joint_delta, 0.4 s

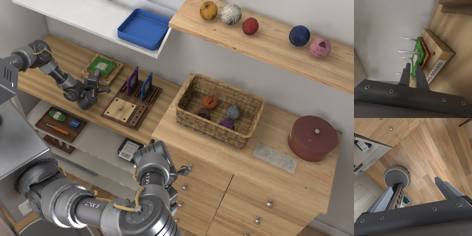R joints -13 127 16 140 -61 22 156, 327 -413 338, 0 0 -100, 0 -100 0, 110. L joints 67 29 -130 78 15 -94 -143, 645 391 68, 74 65 -15, -14 -6 -99, 14. Torso joints 854. Base. Camera -32 -734 1415, 47 39 -79, 72 -68 9

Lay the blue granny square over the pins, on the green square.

L504478535575563451605510 B500500500
